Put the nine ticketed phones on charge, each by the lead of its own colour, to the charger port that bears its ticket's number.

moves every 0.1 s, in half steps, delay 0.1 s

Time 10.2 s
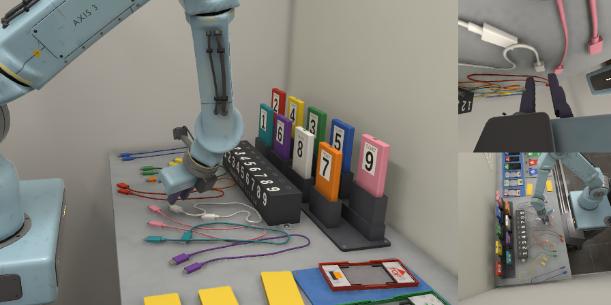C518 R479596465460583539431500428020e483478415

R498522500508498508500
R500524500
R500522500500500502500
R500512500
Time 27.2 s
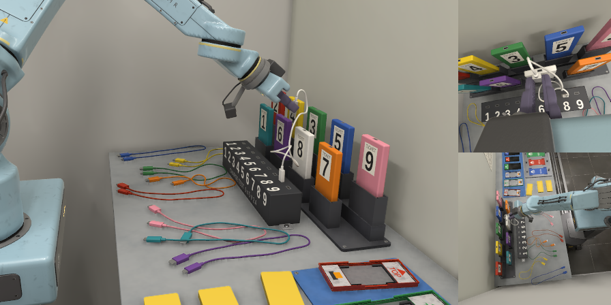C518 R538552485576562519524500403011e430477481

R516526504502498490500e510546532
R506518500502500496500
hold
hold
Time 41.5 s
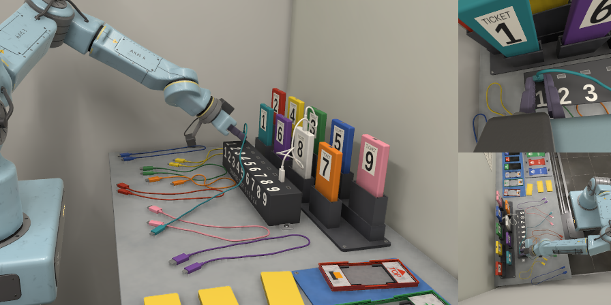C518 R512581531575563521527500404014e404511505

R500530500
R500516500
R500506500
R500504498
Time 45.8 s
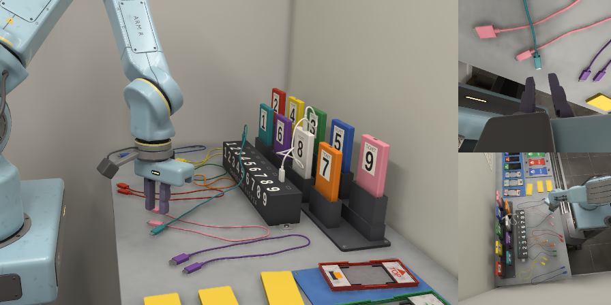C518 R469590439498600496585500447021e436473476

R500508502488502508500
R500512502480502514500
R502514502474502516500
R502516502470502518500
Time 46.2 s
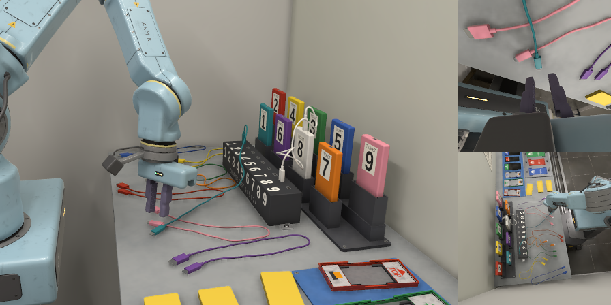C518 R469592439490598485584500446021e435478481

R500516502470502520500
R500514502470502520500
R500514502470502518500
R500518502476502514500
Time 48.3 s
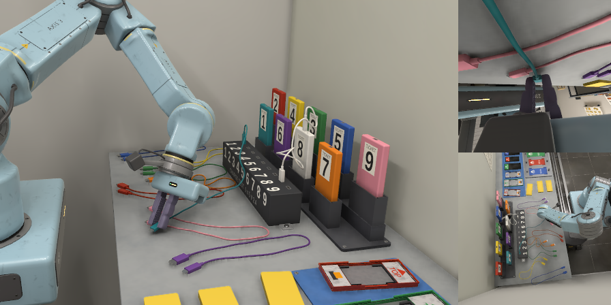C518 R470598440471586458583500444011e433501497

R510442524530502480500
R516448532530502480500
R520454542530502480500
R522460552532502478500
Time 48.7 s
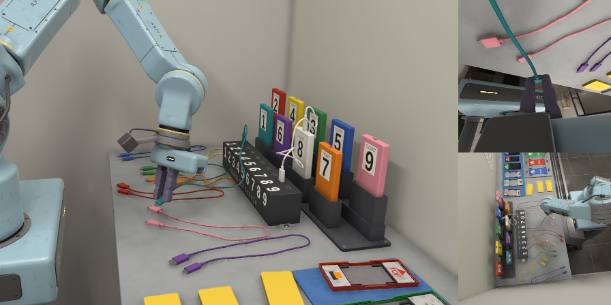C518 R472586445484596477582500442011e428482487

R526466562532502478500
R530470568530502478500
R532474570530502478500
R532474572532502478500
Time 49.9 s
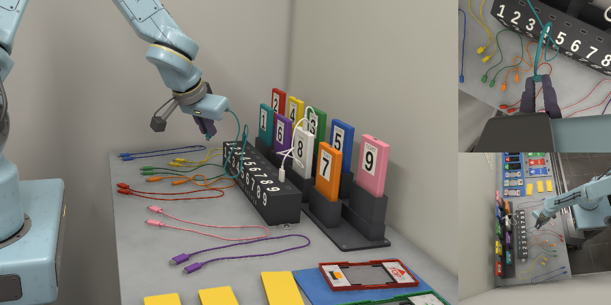C518 R492566490534584542578500438011e420463469

R536464594520520480500e464526536
R534462594512526484500e462526536
R532464594506532488500
R528468588502534492500
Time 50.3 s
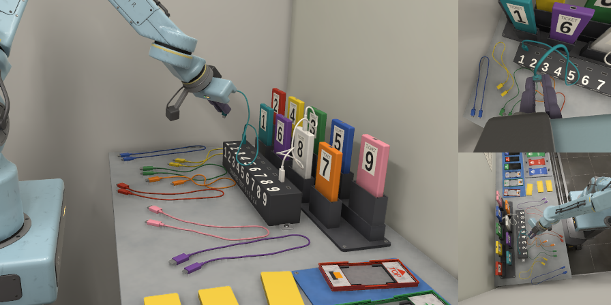C518 R500558510552571547568498427011e413468476

R524474574498532494500
R522474562498528494500
R524474556500524494500
R540480562504526494500e544524516
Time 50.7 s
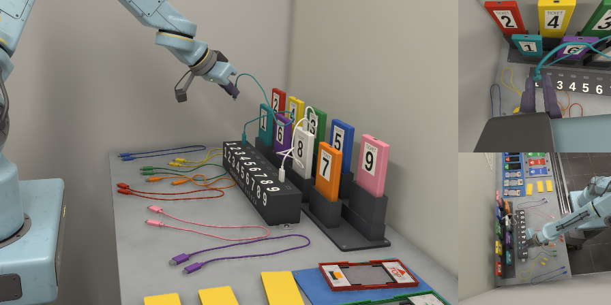C518 R506552527565568532549495413011e418468475

R560490566508530492500e540550544
R576506556510524490500e538564552
R582518536512516488500
R562528518510508492500
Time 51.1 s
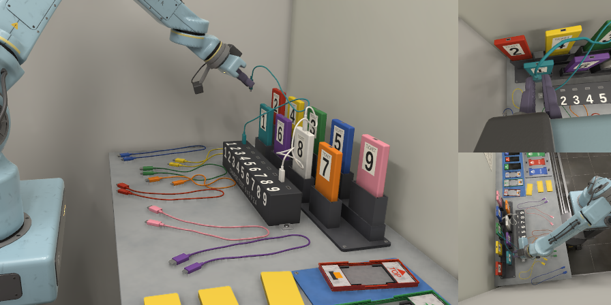C518 R518550540575563522531497405011e428476482

R530532508504502496500
R510520500
R500510500
hold
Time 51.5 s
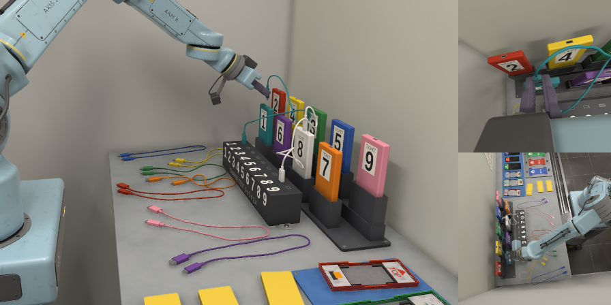C518 R527556543578559522527500404011e431485488

hold
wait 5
R502508500
R502518498
R500520498
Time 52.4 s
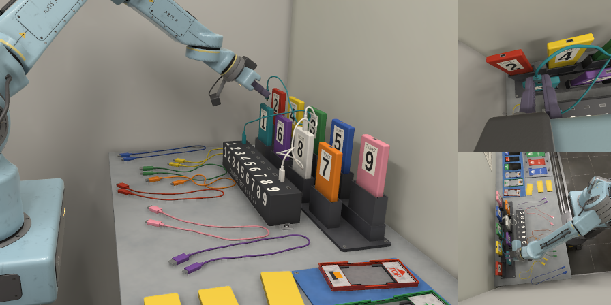C518 R527556543578559522527500404011e431486488

R500516500
R500512500
R500516500
hold
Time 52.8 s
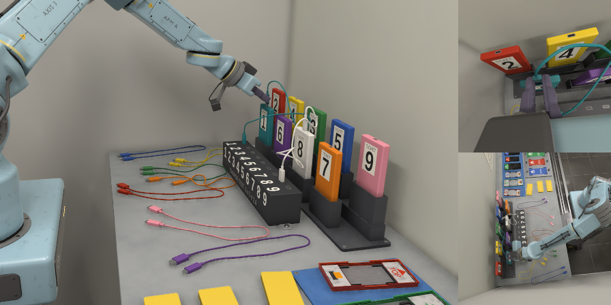C518 R527559543578559522527500404011e430488490

hold
hold
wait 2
R500528500
R500538500
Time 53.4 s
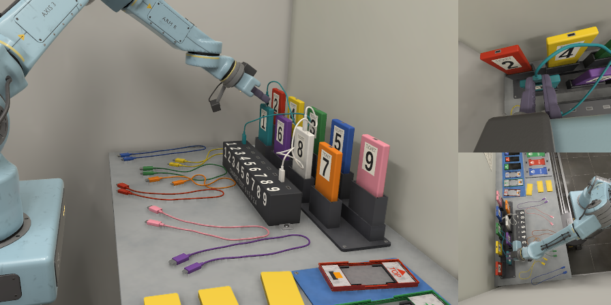C518 R527559543578558522527500404011e429489491

R500538500
hold
R502518500
R500506500
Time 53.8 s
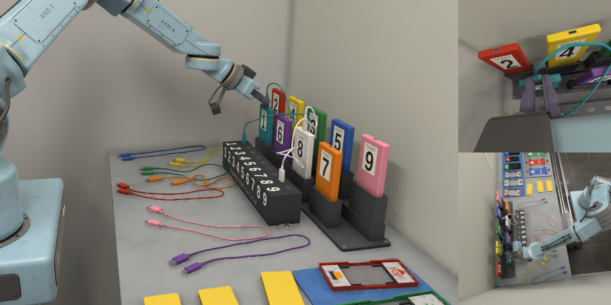C518 R527561543579557522527500404011e427491493

R502504500
hold
hold
R500502502500500500510
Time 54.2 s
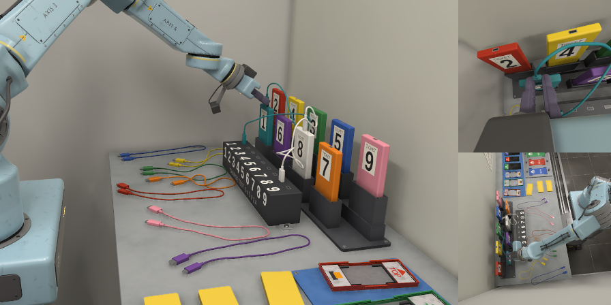C518 R527561543578559522527500404011e429489491

R500500504
R498498504
hold
hold
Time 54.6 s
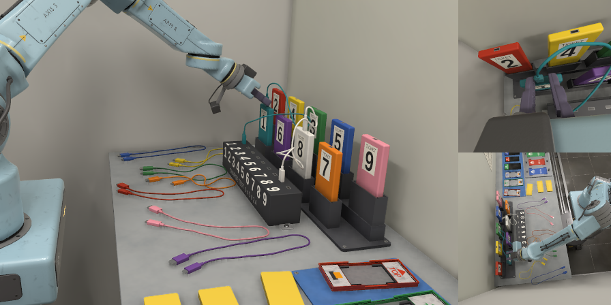C518 R527561543578559522527500404021e429489491

hold
hold
hold
R484490496498502506500
R464476490498500512500
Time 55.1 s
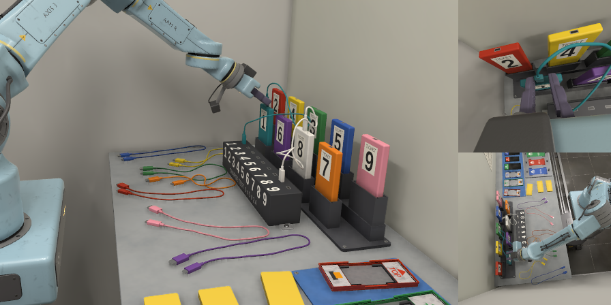C518 R526561543578559521527500404021e429489491

R440460480496500518500
R420458476492498522500
R406468470492494524500
R404488458492492526500
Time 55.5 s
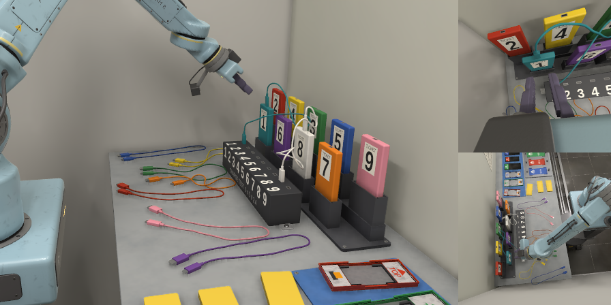C518 R511552539568570520528500404021e429475480

R426510436490490526500
R452526414490488526500
R474536400490488524500
R484538396490490524500
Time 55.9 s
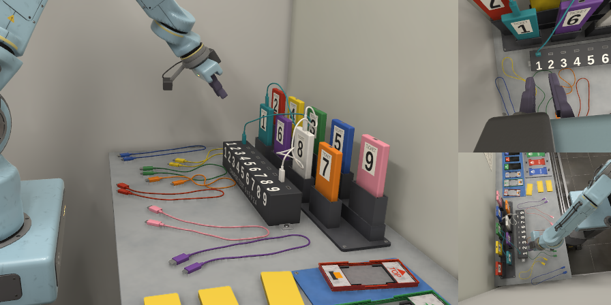C518 R497555524552583520535500406021e429463466

R488538396490490524500
R490538396490488522500
R490538394490488522500
R490536394488490522500
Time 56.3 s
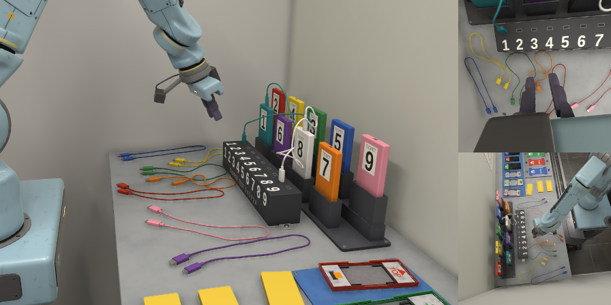C518 R494563501536592517543500410021e438457451

R490536394488490522500
R488538394488490522500
R490536394488490520500
R490534396486488520500
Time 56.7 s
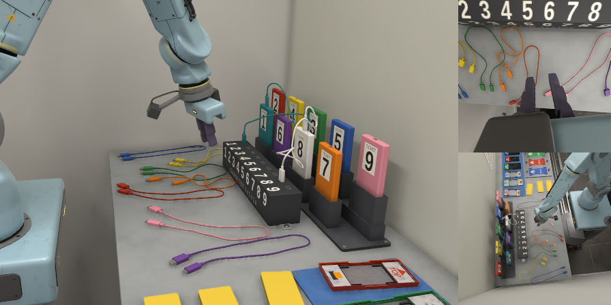C518 R491571478519598511550500413021e448456437

R488536394486488522500
R490536394486490520500e544512442
R490536394486490520500e540514446
R490534396486490520500e534514454
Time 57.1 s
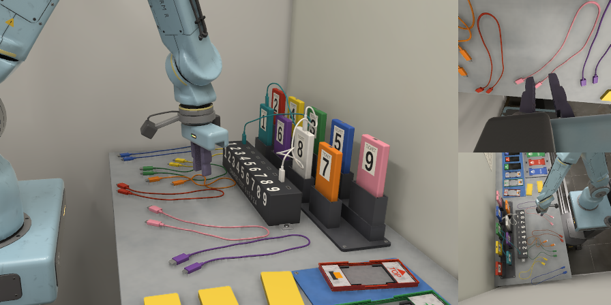C518 R488579454503600502557500418021e457457424

R488534394484490520500e534516458
R490532394484490518500
R490532396484490518500
R490528406486490516500
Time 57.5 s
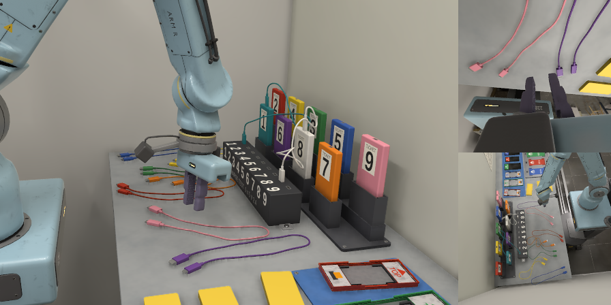C518 R486586431489599491563500422021e464461415

R492522428488492512500
R496512454492496508500
R498506476496498504500
R500502490
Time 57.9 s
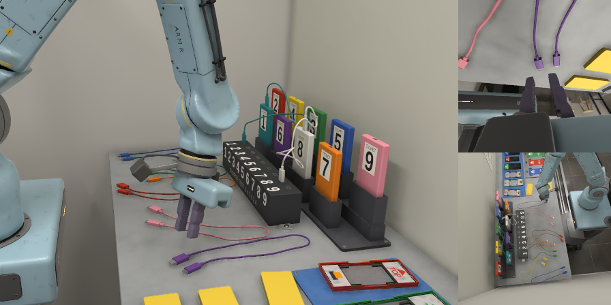C518 R484590418481597483567501426021e469464410

R500502498
hold
hold
hold
R498502500494498504500
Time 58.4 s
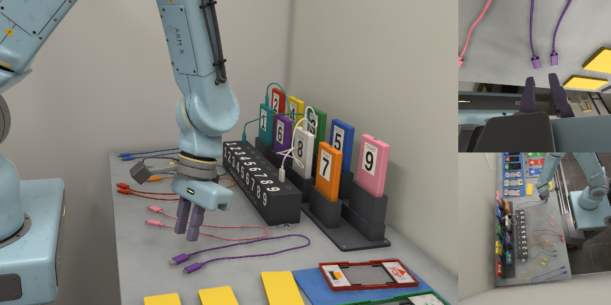C518 R484591417481597483567500426021e469465409

R496508500488498512500
R496514500484498518500
R496518500478498522500
R492520500474496526500
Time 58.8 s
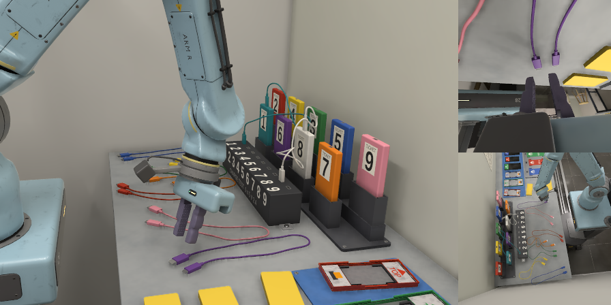C518 R483592417474593476568500427021e473468412

R492520500474496526500
R494520498478498522500
R496522500482498518500
R498524500490498512500
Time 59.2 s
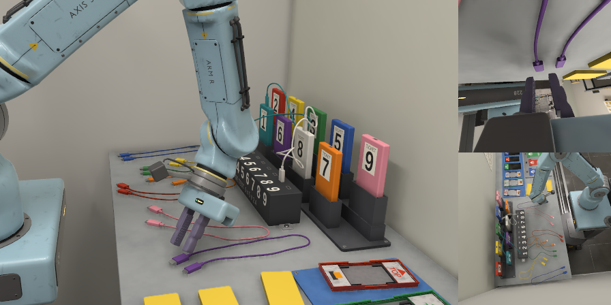C518 R482596417458581459570500428021e482478421

R498524500
R498514498
R500504500
R500502500500500500490
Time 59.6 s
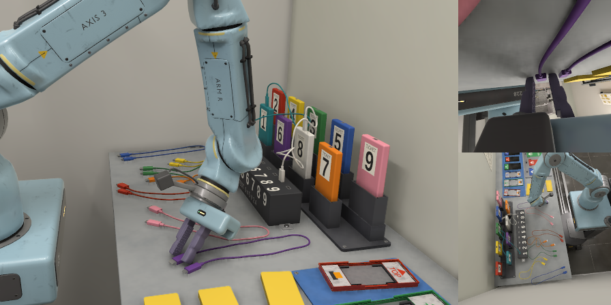C518 R482600417454577455570500429021e486484424

R500502500500500500490
R500502500500500500490
R500502500500500500493
R500502500500500500493
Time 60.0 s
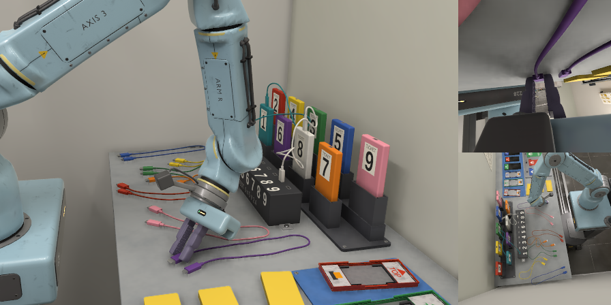C518 R482600417454576455570500429014e486484424

R500502500502500498493
hold
hold
R502490502504502496500
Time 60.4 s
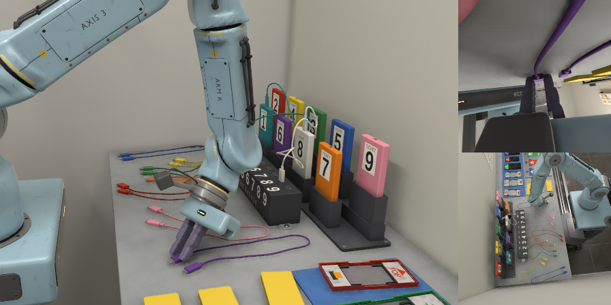C518 R482600417454577455570500429014e486483424

R504474504510504490500
R506460512516508482500
R508454524522510478500
R516458540524510476500
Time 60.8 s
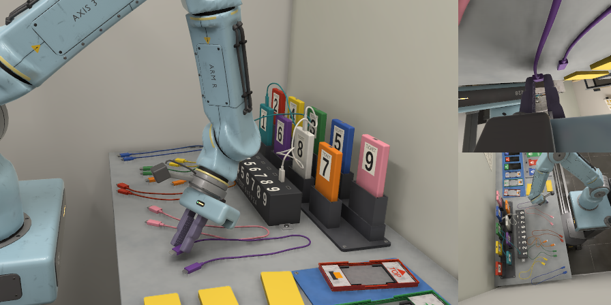C518 R482596418459583462568499426014e481477420

R522464552524512472500
R526472564522512472500
R528478570522512472500
R532478572522512472500
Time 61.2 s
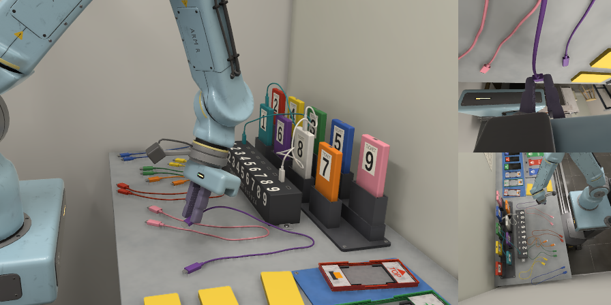C518 R487588429475595480561499421014e471466417

R530478572522512472500
R530478572522512470500
R530478572520512468500
R530476572520512468500
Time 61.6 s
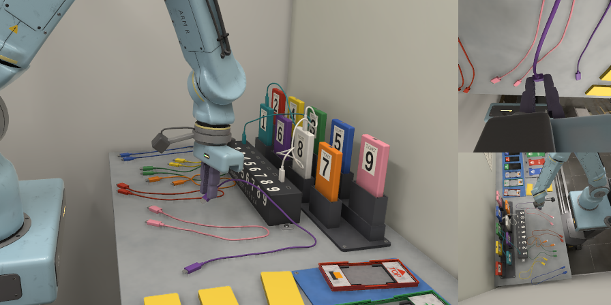C518 R494583444495600497554500416014e464462419

R532476570520510470500
R532476568518510470500
R530476568516512468500
R524478560514510472500
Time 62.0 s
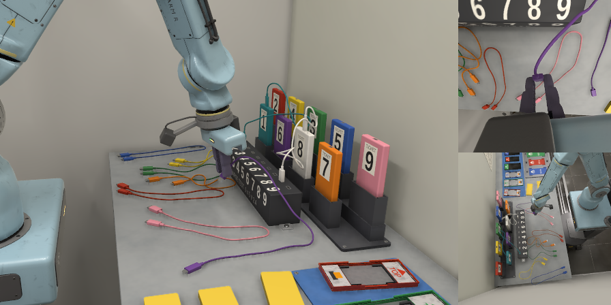C518 R501578460519598510546500411014e457458428

R522482550512508476500
R522484544510508478500
R520484546510508478500
R522484544510508478500
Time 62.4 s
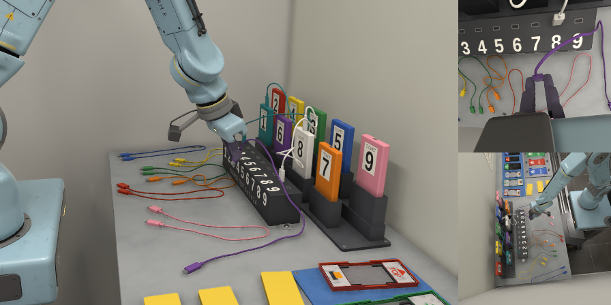C518 R506574471538591517540500408014e448458443

R526488542508508476500
R538492544510510472500
R548498544512512468500
R556508534512512468500
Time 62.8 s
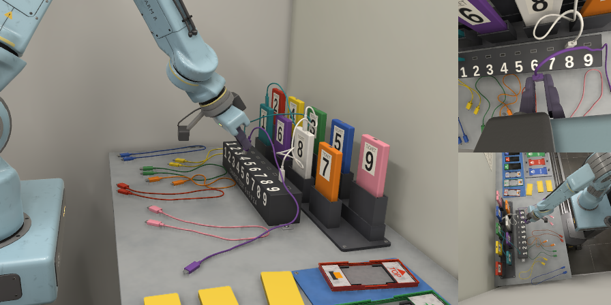C518 R513571481555581520534500406014e439463460

R556516522510510470500
R542528512506506478500
R520534504502504488500
R508524500
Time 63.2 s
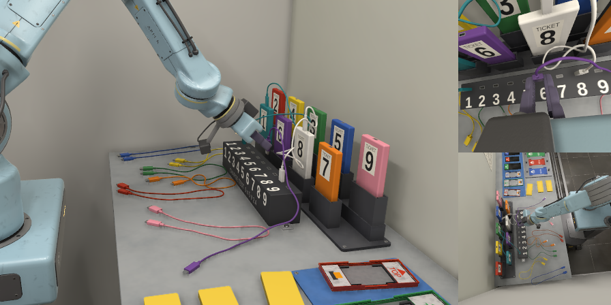C518 R524574487572566521528500404014e437476477

hold
R500502498
hold
hold
